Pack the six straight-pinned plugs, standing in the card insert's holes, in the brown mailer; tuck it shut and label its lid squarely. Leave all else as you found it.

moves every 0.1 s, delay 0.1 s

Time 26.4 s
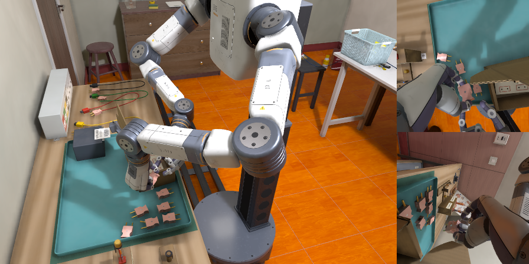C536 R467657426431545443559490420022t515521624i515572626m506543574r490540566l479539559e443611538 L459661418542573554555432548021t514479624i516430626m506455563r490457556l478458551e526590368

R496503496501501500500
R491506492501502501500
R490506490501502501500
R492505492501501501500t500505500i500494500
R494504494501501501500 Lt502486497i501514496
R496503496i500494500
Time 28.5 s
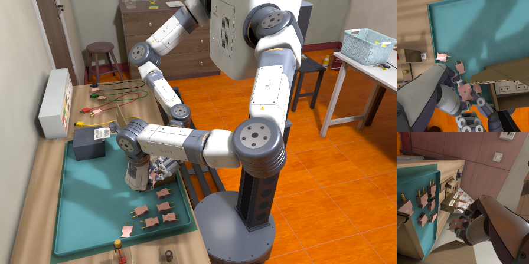C536 R463660421429545446557492418007t516530624i517561625m506544567r490540559l479540554e443610534 L459661418542572554555432548021t514478624i515430626m506455563r490457556l478458551e526590368

Rm500500497l500501498 Lt500502500i500498500
Rm500501498r499501499 Lt500504500i500496500
Lt500507500i499492500m500501503r500501502l500501501
Lt501506500i499491499m500501506r500500504l500500503
Rt502514496m500501499r500501499l500501499 Lt501503500i499492499r500501504l500501504
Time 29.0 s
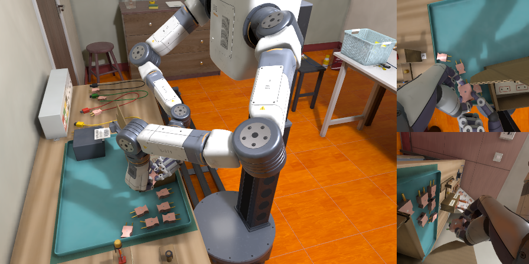C536 R463660421429545446557492418007t516530624i517561626m506544564r490541557l478541552e443610534 L459661418542573554555432548027t514483624i516426626m506456563r490457556l478458551e526590368

Li499495499m500500506r500502507l501502506
Lm500500506
Lr500501504l500501502
R501499506502501498500 L498500497499500502500t500497500i500502500m500500503r500500502l500501502
R503497517504502494500 L493498492497501506500t501491499i501508500m500499500r499500500l500500501
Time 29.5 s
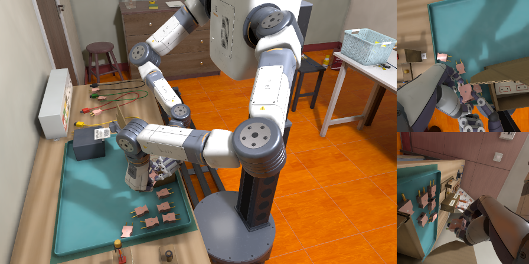C536 R463660421429545446557492418008t516530624i517561625m506545563r490542556l478542551e443610534 L459661418542573554555432548034t515486624i515418625m506457573r490460565l478461558e526590368

R501495526507503489500 L491503490495502510500t501485498i501515499m500500497r500500497l501500498
R496493531509504486500 L492512491493503514500t501482498i502515499
R492493532510505484500 L495519495492504516500t500504501i500497501m500500502r500500502l501500501e512502498
R491495532510505483500 L496521495492504517500m500500502r500500502l500500502
R493498529510505483500e483474517 L496519495492504517500m500500502
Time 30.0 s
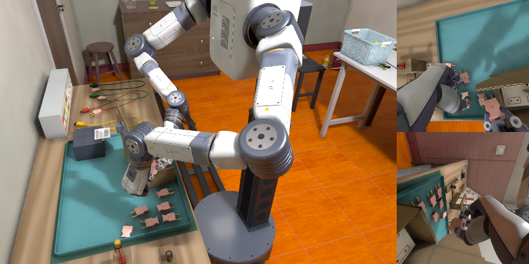C536 R462658436438567458550492414008t516530624i517561626m506545563r490542556l478542551e436601545 L455666414528585544570451552018t516476624i516428625m506457573r490460564l479461557e531590367

R495501527511505483500 L496517496492504517500t499505500m500500501r500500501l500500502
R497503523511505483500 L496514496492504517500l500500501
R497506520510505483500 L496511495492503517500
R498510516510505483500 L497510496492503516500
R498514513510505483500 L497511497492503516500
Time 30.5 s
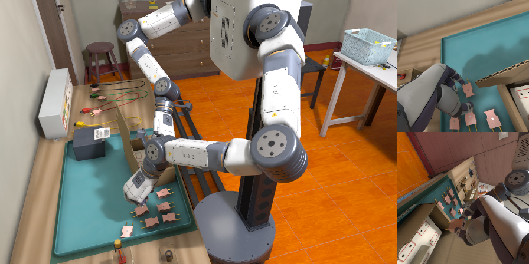C536 R461660448457586474541493409008t516530624i517561626m506545563r490542556l478542551e431592549 L452674411506595532583477551029t515484624i515423626m506457574r490460566l478461559e537593368

R499518508508505486500 L498514497493503513500
R499521504505503490500 L499517498495502510500
R500519502503502494500 L499515499497502506500
R500510501 L500509500
hold
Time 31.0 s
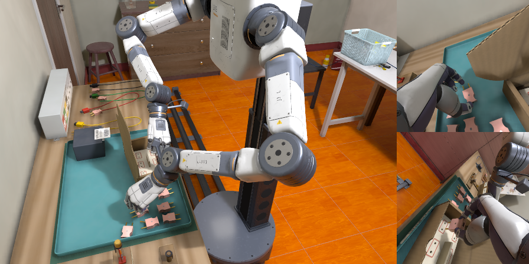C536 R461669452475596487534496406008t516530624i517561626m506545563r490542556l478542551e430590549 L450681410488597523588499548029t515484624i515422626m506456574r490460566l478461559e542599370

L500500501
hold
hold
Rt503515496r500501500
R500501500500500501500 L500501500
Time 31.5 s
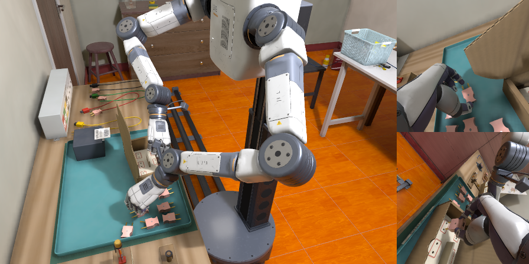C536 R461670452475596487534496406008t516530624i517561626m506545563r490542556l478542551e430590549 L450681410488597523588500548029t515484624i515422626m506456574r490460566l478461559e542600370

R500504500499501504500 L500503500
R501506499498501505500 L500505499
R501506499 L499505499
R500506500 L499506499
R500506500 L499506500e497501501
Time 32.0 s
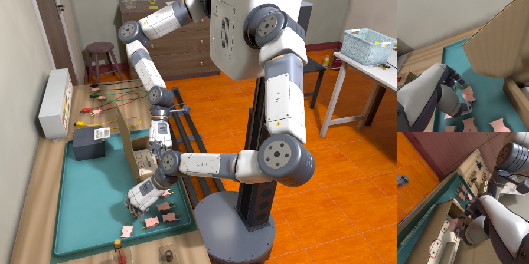C536 R461672452471595486533496406008t517530624i517561626m506545563r490543556l478542551e432595549 L450683410488597523588500548029t515484624i515422626m506456574r490460566l478461559e542601371

R500506500 L500506500e497501501
R500506500 L500505500e498501501
R500506500 L500506500
R500506500 L500506500
R500506500 L500506500
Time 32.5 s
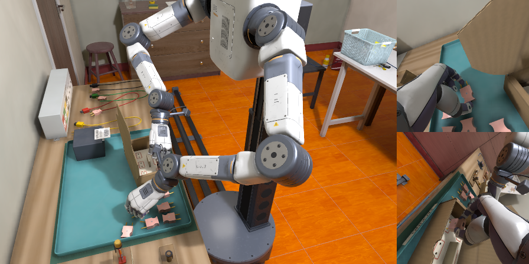C536 R461675452471595486533496406008t517530624i517561626m506545563r490543556l478542551e433596549 L450686410488597523588500548029t515484624i515422626m506456574r490460566l478461559e541601371

R500507500 L500506500
R500506500e501502498 L500506500
R500504500e500500498
hold
hold
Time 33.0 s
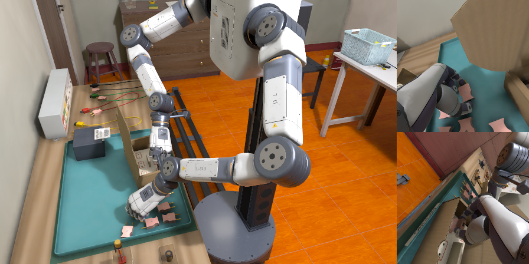C536 R461678452471595486533496406008t517530624i517561625m506545563r490543556l478542551e433598549 L450689410488597523588500548029t515484624i515422626m506456574r490460566l478461559e540603372

Rt501513496i501486495 Lt500496500i499504500
Rt500505499i500494499 Lt500495500i499505500
Rt500499500i500501500 Lt500495500i500505500
Rt501497500i501503500 Lt500496500i500506500
Rt501495500i501504500 Lt500496500i500506500
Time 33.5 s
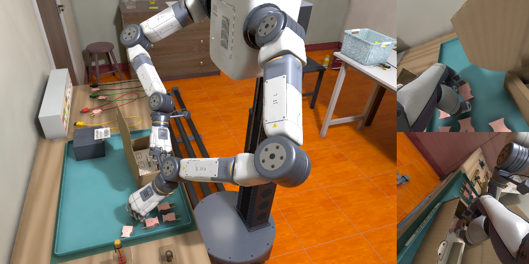C536 R461678452471595486533496406010t517529624i516563626m506545563r490543556l478542551e433597549 L450689410488597523588500548023t515479624i515427626m506457574r490460566l478461559e540603372

Rt500492500i500509499m500499504r500498503l500499503 Lt500499500i500503499
Rt498493500i499507499m500498507r500497504 Lt501493499i501508498m500500498r500500499l501500499
Rt498498501i499504500m500498507r500498506l501498506 Lt501487497i502513497m500500497r500500497l501500497
Rt498501500i499501500m500499507l500499503 Lt501485497i502513497m500500497
Rm500500505r500500503l500500503 Lt501485497i502514497m500500497r500500497
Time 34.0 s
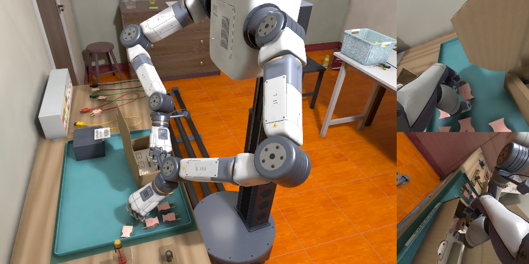C536 R461678452471595486533496406020t516522624i516571625m506543570r490540561l478540555e433597549 L450689410488597523588500548021t515478624i515429625m506456572r490460564l479461558e540603372

Ri499500500r500500502l500500502 Lm500500497r500500497l501500498
Rr500500502 Lm500500497l501499498
Rt500498500i500502500r500500502 Lm500500497r500500497l500500498
R500493501500500501500r500500502l501500501 Lm500500497r500500497l500500498
R499486501499500502500i500501500m500500501
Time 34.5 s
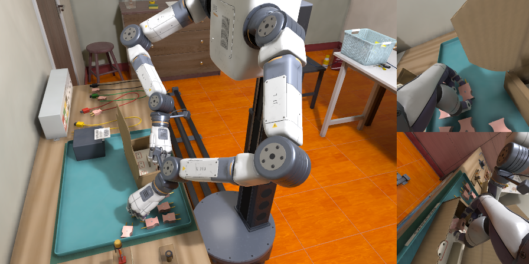C536 R461677452470594486533496406021t515522624i515572625m507543574r490540565l478540558e433597549 L450689410488597523588500548020t515478624i516429625m506456567r490460560l479461554e540603372

R499481500498499506500 L500493501501500498500m500500497r500499497l500499498
R499482499497499510500l500499501 L501484501503500495500
R504487495495499513500 L502482502505500490500
R509493490494499514500 L503486504507500486500i501514497m500499498r499499499l500499499
R514495483493498514500 L503490505508501482500
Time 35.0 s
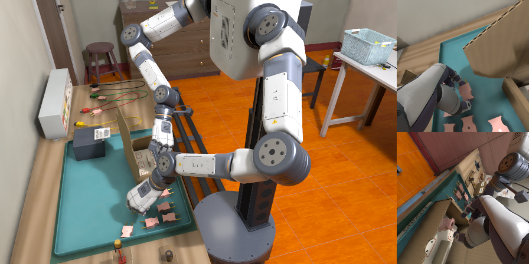C536 R461670451457588481535496406022t515521624i515573625m507543574r490540566l479539559e433598551 L451683410497596527587489548020t515478624i516429625m506456564r490459557l479460552e539599370

R517496478493498515500e514521479 L503490504508502481500
R519497471494499515500 L503488504509502481500r500498499l500499499
R519497466494499514500 L504486504509502482500
R514497463494499514500 L504484504509502482500
R507497462494499515500 L504484504509502481500
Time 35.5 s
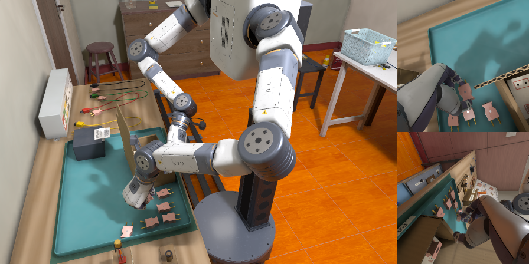C536 R468667437437572471538495408022t515521624i515573625m507543574r490540566l478539559e441608539 L454677413527588540580456542021t515478624i515429625m506455563r490457556l478458551e530592368

R500498465494499514500e514507470 L503486504509502482500e479493503
R495498471495499512500 L503488503508502483500
R494498478496498510500 L503490502507501485500
R497498485497499508500 L502492502505501488500
R499498492498499505500 L502496502503501493500
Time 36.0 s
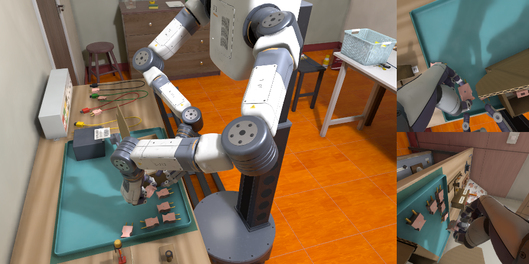C536 R467665421424554464541497409022t515521624i515573625m507543574r490540566l478539559e448613525 L457670415553569550563429531021t515478624i515429625m506455563r490457556l478458551e520589370

hold
hold
hold
R494504498499500500500
R489507495
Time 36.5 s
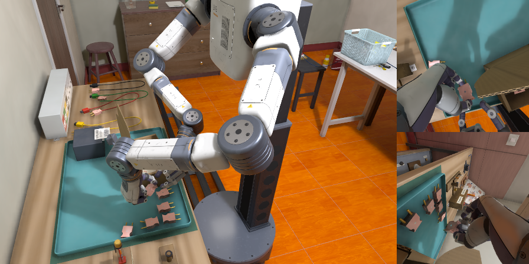C536 R467665420423552463541496409022t515521624i515573625m507543574r490540566l478539559e449613524 L457669415555567550561427530021t515478624i515429625m506455563r490457556l478458551e519590371

R487508495499500501500
R490507496t500504500i500495500
R493506497499500501500
R495503497t500504500i500495500
Rt500503500i500495500
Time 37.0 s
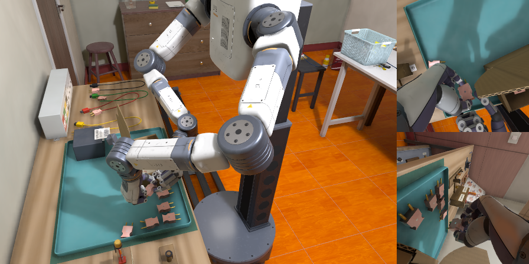C536 R461668418422550462541496409016t515525624i515568625m507543574r490540566l478539559e449614524 L457669415555567550561427530021t515478624i515429625m506455563r490457556l478458551e519590371

Rt500503500i500495500
Rt500503500i500495500
Rt500503500i500495500
Rt500503500i501494500
Rt500504500i500499499
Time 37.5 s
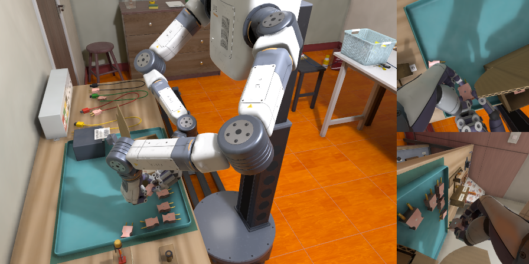C536 R461668418422550462541495409010t515528624i515563626m507543574r490540566l478539559e449613524 L457669415555567550561427530021t515478624i515429625m506455563r490457556l478458551e519590371

Rt500502500i501495499
Rt500508498i501489497m500500498r500500498l500500499
Rt501514496i503482495m500500497r500500497l501500497
Rt501516495i503481493m500500497
Rt501517495i503480493m500500497r500500497l501501497
Ri503481493m500500497r500500497l501501497
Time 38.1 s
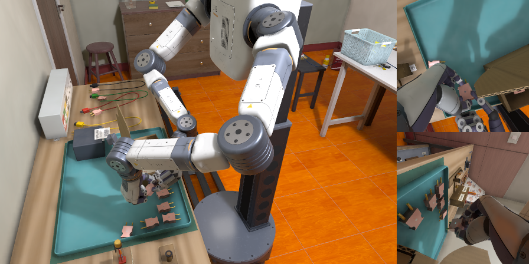C536 R461668418422550462541495409007t516530624i516562626m507543572r490540563l479539557e449613524 L457669415555567550561427530021t515478624i515429625m506455563r490457556l478458551e519590371

Rm500500497
Rm500500497r500500497l500500498 Lt501493499i501507499
Lt501500500i500501500
Rm500500497r500501497l500500498 Lt500502500i500498500
L500499500t500504500i500496500
Rm500500497l500501498 Lt500507500i500492500m500501503r500501502l500501501
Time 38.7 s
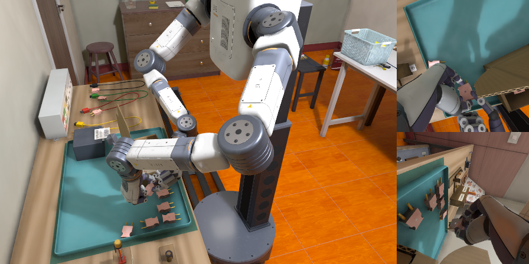C536 R461668418422550462541495409007t515530624i516562626m507544567r490540559l479540553e449613524 L457669415555567550561427530023t515479624i515428626m506455563r490457556l478458551e519590371

Li500492500m500501506r500504504l501503503
Rt502516495m500501498r499501499 Lt500504500i500493499m500500507r500501505l500501504
R500500500 Lm500500506r500501503l501502504
Li499498500m500500506r500499505l501501506
Rm500501499r500501499l500501499 Li500501500
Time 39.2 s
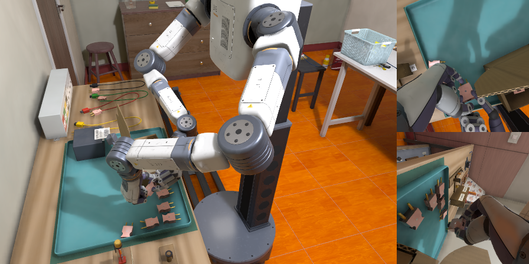C536 R461668418422550462541495409007t516531624i516561626m507545564r490542557l478541551e449613524 L457669415555567550561427530034t515486624i515418625m506456570r490459561l478460555e519590371

R502497505501500497500 L498498497499500502500t500497500i500502501r500501505
R504491515502500493500e488491510 L496493493496501506500t500491499i500508500m500500499r500501501l500499500
R502484526504501489500 L497493491492503510500t501485498i501514499m500500497r500500498l500500498
R497479533506501486500 L503499494489504513500t501485498i501514498r500500497l501500497
R493479540507501484500 L509506499487504514500t500504500i500497500m500500502r500500502l500500501
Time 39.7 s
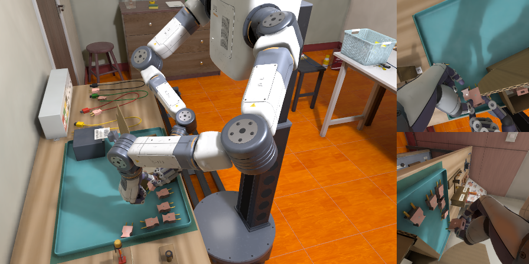C536 R462665423427557464540494409008t516531624i516561626m507545563r490542556l478542551e445610529 L456667413550573545567434533023t515479624i515426625m506456572r490460564l479461558e521588369

R490481545508501483500e472469538 L513509502487504515500t499510501m500500502r500500502l500500502
R490486549508501482500e475468541 L514509503487504515500m500500502r500500502l500500502
R490492550508501482500e479468543 L515510504487504515500m500500501r500500501l500500501
R491499549508502483500 L514509504487504516500
R491505544509502483500 L515508504488504516500
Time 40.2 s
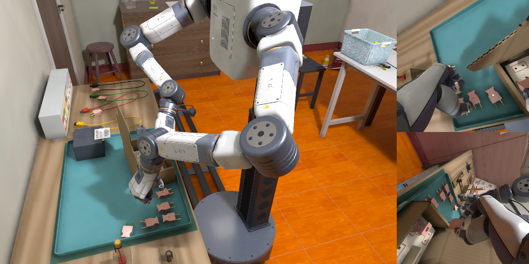C536 R459658449449582475537494407008t516531624i516561626m507545563r490542556l478542551e432594553 L462673412529593522585465540028t515483624i515423625m506457574r490460566l479461559e533588366

R492511538508501483500 L514508504488504516500
R493517530507501483500 L512509504488503516500
R494522521506501486500 L509512503490503514500
R495524512505501490500 L507517502493502511500
R497519505 L504516501496501506500
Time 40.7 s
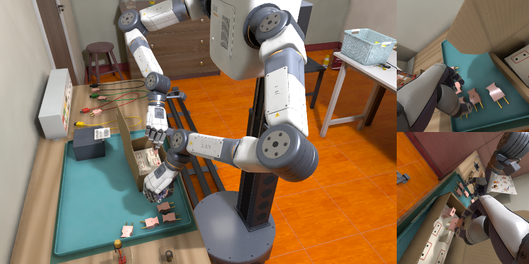C536 R457665464471595485534496406008t516531624i516561626m507545563r490542556l478542551e430587563 L466677414506600504592493539029t515484624i515423625m506457574r490460566l478461559e540593367

R499510501 L502510501
R500503500 L500503500500501501500
hold
L500499499500500500500
L500500500
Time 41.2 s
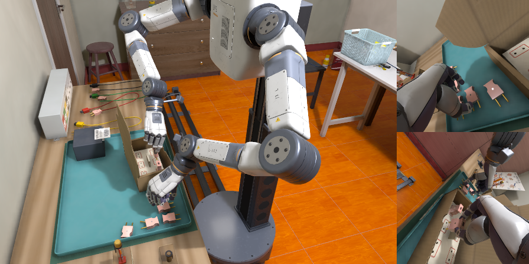C536 R456670466475596487534496406008t516531624i516561626m507545563r490542556l478542551e430588562 L467681414500600500593500537029t515484624i515423625m506457574r490460566l478461559e542596368

R501502499499502501500t503516495r500501500 L500502500e496499500
R501505499497503503500 L499505500
R500506500 L499506499
R500506501 L500507500
R500506500500501500500 L501506499
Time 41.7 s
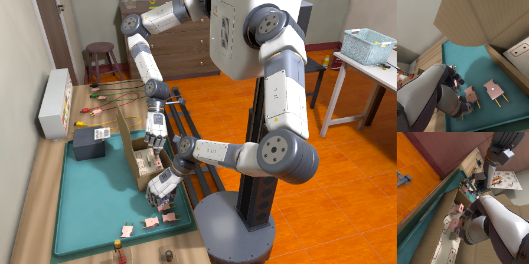C536 R456672465472595486531495405008t517531624i516561626m507545563r490543556l478542550e432592564 L467683413500600500593500537029t515484624i515423625m506457574r490460566l478461559e541596368

R500506500 L500506499
R500506500 L500506499
R500506500 L500506500
R500506500 L500505500
R500506500 L500505500
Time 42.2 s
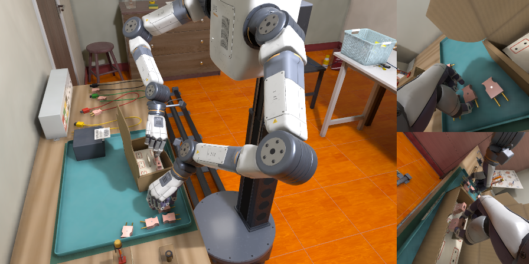C536 R456675466472595486531495405008t517531624i516561626m507545563r490543556l478542550e433595564 L467686413500600500593500537029t515484624i515423625m506457574r490460566l478461559e541597369

R500506500 L500506500
R500506500 L500507500
R500504500
L500502500499500500500
hold
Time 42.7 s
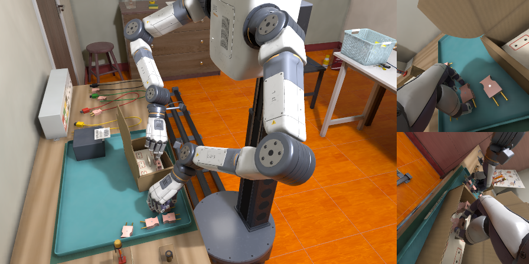C536 R456678466472595486530495405008t517531624i516561626m507545563r490543556l478542550e434596564 L467689413500600500593500537029t515484624i515423625m506457574r490460566l478461559e540599370

hold
hold
Rt501515495i502483494 Lt500498500i500502500
Rt500507498i500492498 Lt500495500i500504500
Rt500499500i500501500 Li500504500
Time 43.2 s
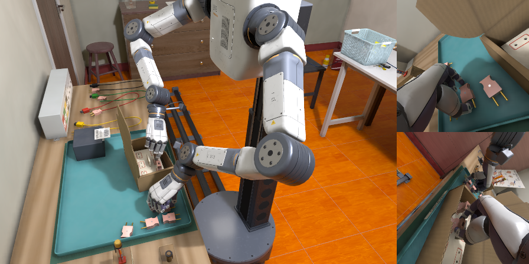C536 R456678466472595486530495405008t517530624i516562626m507545563r490543556l478542550e434596564 L467689413500600500593500537028t515483624i515424625m506457574r490460566l478461559e540599370

Rt500498500i500503500 Lt500496500i500504500
Rt501496500i501504500 Lt500497500i500504500
Rt500492500i500509499m500500502r500499502l500499501 Lt500500501i500501500
Rt499493500i500507499m500498507r500498506l501498505 Lt500497500i500504500
Rt498497500m500498507r500499504l500498504 Lt501491498i501509498m500500497r500500497l501499498
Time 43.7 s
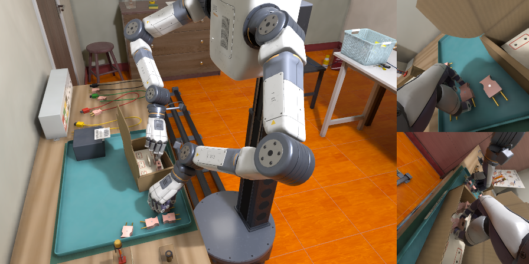C536 R456677466472595486530495405015t517526624i516567626m507545563r490543556l478542551e434596564 L467689413500600499593500537023t515479624i515427625m506457574r490460566l478461559e540599370

Ri499501500m499499508r500497504l501499506 Lt501486497i501513497
Rm499500505r500498504 Lm500500497r500500497l501500497
Rl501500504 Lt501485497i501514497m500500497r500500497l500500498
Rm500500502l500500502 Lm500500497r500500497l500500498
Rt500498500i500501500r500500502 Lm500500497r500500497l500500498
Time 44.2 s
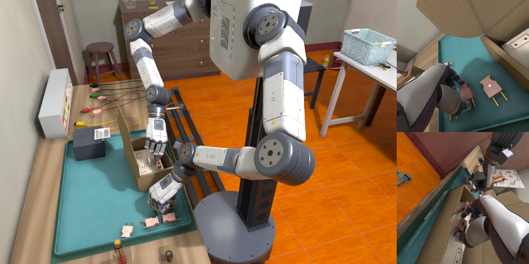C536 R456677466472595486530495405020t515523624i515572625m506543573r490539564l479539558e434596564 L467689413500600499593500537020t515478624i515429625m506456570r490460562l479460556e540599370

R500494500l500500501 Lm500500497r500500497l501499498
R500485500501500499500r500501501e493486496
R501475498505502497500r500501501e486473488 L501491500500499502500i502514497m500500497r500499497l500499498
R502469496509503494500 L503479500500499505500
R505469491512504492500 L507473504499499510500
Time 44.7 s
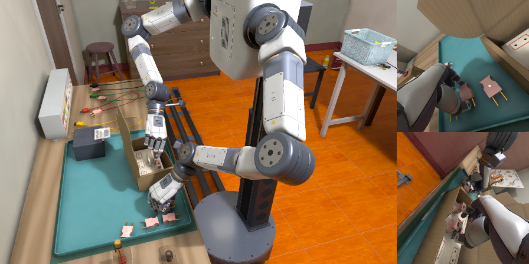C536 R456672466473596488529497404022t515521624i515573625m506543574r490540566l479539560e431591562 L467688413499600499593501538020t515478624i515429625m506456566r491460559l479459554e541598370

R508472485513505490500 L513473510498499515500m500499498r499499499l500499498
R512475477511505489500 L517477518497499518500
R513477469510505488500 L519481523496501520500e517509505
R513479463508505488500 L519484528495502521500t500486497m500499499r500499499
R513481459506505487500 L519486529494503520500
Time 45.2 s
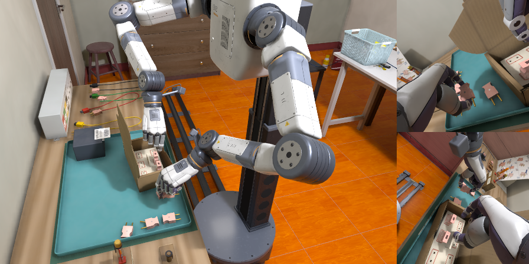C536 R461659457490599508523510403022t515521624i515573625m506543574r490540566l479539560e425575544 L473675419474597495589525538021t515478624i515429625m506455563r490458557l478458551e550598369

R511482457504504486500 L518487530494504520500
R508482456503502485500 L517486530493505519500
R504483458502501484500 L511481521494505519500
R501485460501500483500 L504474511494505519500
R499485464501500484500 L493470493496504516500e502489493
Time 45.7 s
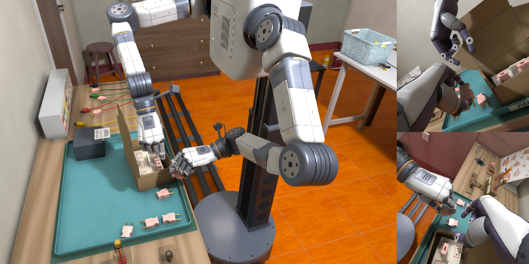C536 R466649436515598516521513403022t515521624i515573625m506543574r490540566l479539560e428573525 L480666432443581489577558528021t514478624i515429625m506455563r490458556l478458551e556607375

R498486470502500485500 L485468477499502512500e501477486
R499487476503500488500 L483470472500500509500
R500489482503500491500 L488475479500500508500
R501492489501500495500 L495484490500500506500
hold
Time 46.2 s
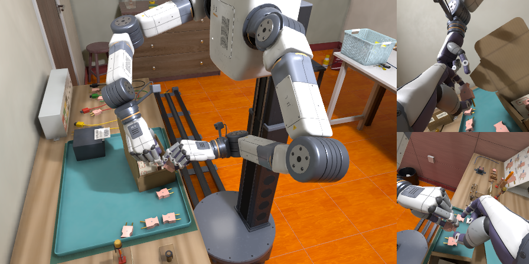C536 R466642422537591520524511403022t515521624i515573625m506543574r490540566l479539560e434580515 L474651424427567489564573524021t514478624i515429625m506455563r490458556l478458551e558598370

R500500500500500499500 L499499500
L499500500
hold
R501502500
R503507502500501501500
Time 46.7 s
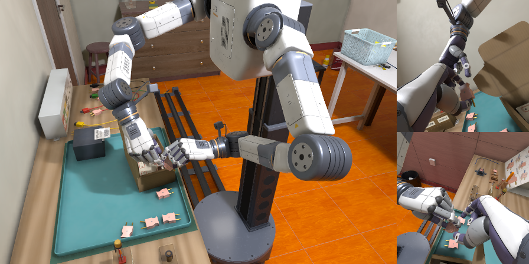C536 R467641421540590520524511404022t515521624i515573625m506543574r490540566l479539560e435581514 L473649423425565489562575524021t514478624i515429625m506455563r490458556l478458551e558597369

R505511504499501502500
R506512504499501502500
R505511504499501501500t500504500i500496500
R503508502
R502505502500501501500t500504500i500496500
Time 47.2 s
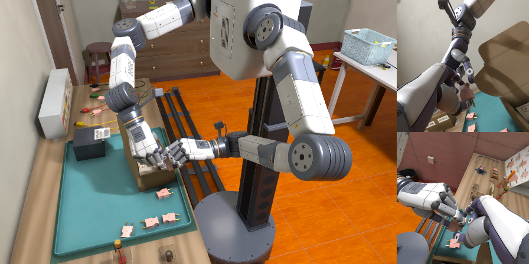C536 R469646422538591518522510403021t515521624i515572625m506543574r490540566l479539560e435582516 L473649423425565489562575524021t514478624i515429625m506455563r490458556l478458551e558597369

Rt500503500i500496500
R500501500t500503500i500496500
Rt500503500i500496500
Rt500503500i500496500
Rt500503500i500496500
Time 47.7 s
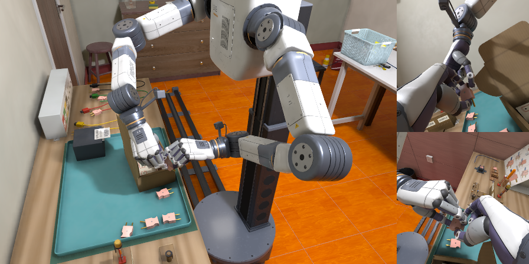C536 R469647422537591518521511403012t515527624i515566625m506543574r490540566l479539560e435583516 L473649423425565489562575524021t514478624i515429625m506455563r490458556l478458551e558597369

Rt500503500i500495500
Rt500498500i500497500
Rt500504499i501494498r500500499
Rt501511497i502489496m500500497r500500497l500500498
Rt501517495i502484494l501500497
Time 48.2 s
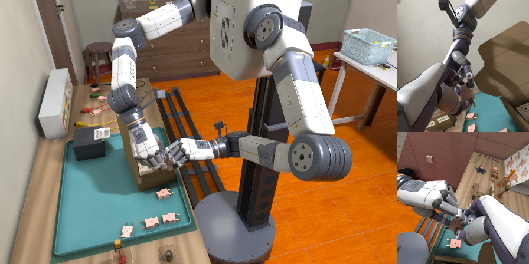C536 R469647422537591518521510403009t516529624i516563625m506543574r490540566l479539560e435583516 L473649423425565489562575524021t514478624i515429625m506455563r490458556l478458551e558597369

Rm500500497r500500497
Ri503484495m500500497r500500497l501501497
Ri503484495m500500497r500500497 Lt500487497i502512497r500499500
Rm500500497r500500497l500500498 Lt500494499i501506499
Rm500500497r500500497l500500498 Lt500501500i500499500r500501500
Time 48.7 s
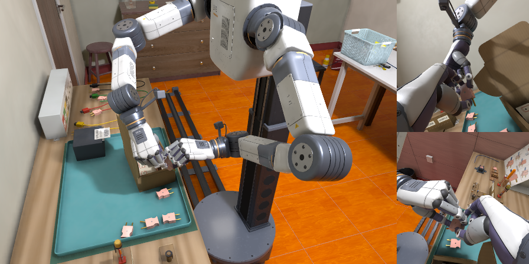C536 R469647422537591518521510403007t516531623i516562625m506544569r490540561l479540555e435583516 L473649423425565489562575524021t515478624i515429625m506455563r490457556l478458551e558597369

Lt500503500i500498500r500501500
Rm500500497r500501497l500501498 Lt499505500i500496500
Lt499507500i500493500m500501504r500501502l500501501
Rm500500497l500501498 Lt498508500i500494500m500501506r500501506l501502505
Rm500501498r499501499 Lt499507500i500497500r500501505l500501504
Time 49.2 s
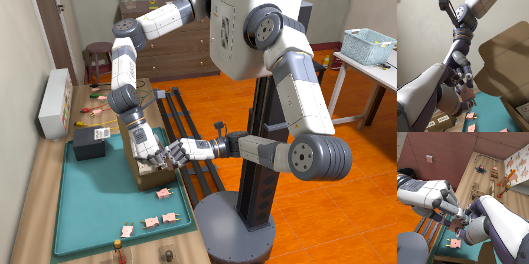C536 R469647422537591518521510403007t515531623i516562625m506544565r491541557l479541553e435583516 L473649423425565489562575524027t516482624i515424625m506455563r490458556l478458551e558597369

Lt499505500m500500506l501502504
Lm500500505r500500502l501502503
Rt502514496m500501499r500502499 Lt499499500i500502500m500501505r500500505l500501504
R499499507499500502500 L508494501500500499500t500495500i501504500r500500504l500500503
R497499516499500505500 L519485503500499498500t500488499i501509499m500500499r500500501l500499500
